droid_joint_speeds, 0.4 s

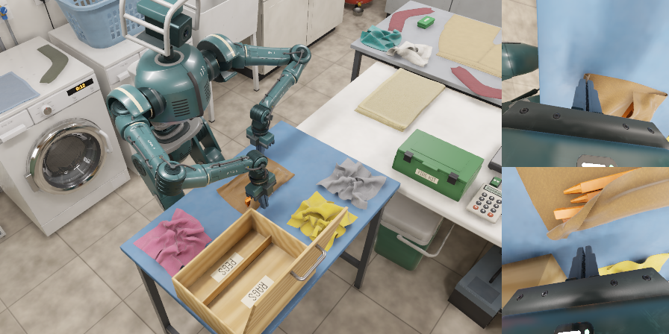R joints 82 18 -102 90 74 -73 78, 476 -30 846, 14 1 -99, 3 100 2, 3. L joints 78 53 -111 134 63 -74 -4, 279 180 825, 0 -1 -100, 100 -1 0, 2. Torso joints 397. Base. Camera 1140 -798 2084, -48 51 -72, 75 66 -4

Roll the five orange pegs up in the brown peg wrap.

[-0.09, 0.00, -0.04, -0.04, -0.08, 0.06, -0.01, 0.94, 0.00, 0.00, 0.00, 0.00, 0.00, 0.00, 0.00, 1.00, 0.000, 0.000, 0.000, 0.000]
